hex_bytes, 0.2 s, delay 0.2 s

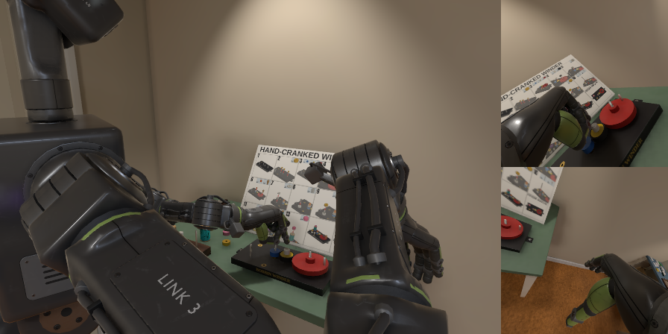R 214 297 440, -1 100 0, 84 1 54, 96, tips 15 -12 123, 21 106 124, 4 106 125, -13 107 122, -28 104 102. L 85 386 754, 54 82 19, -73 57 -38, 0, tips 24 -45 83, 18 -49 125, 6 -43 77, -10 -41 67, -22 -39 61. Base. Camera 1264, 0 24 97, 100 1 0

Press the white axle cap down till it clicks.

8008008008008008000008008008008008008008008008008008008008008008007FF81D824800800800FFF7EB7FE7F7800800800800800800800800800800800800800800800
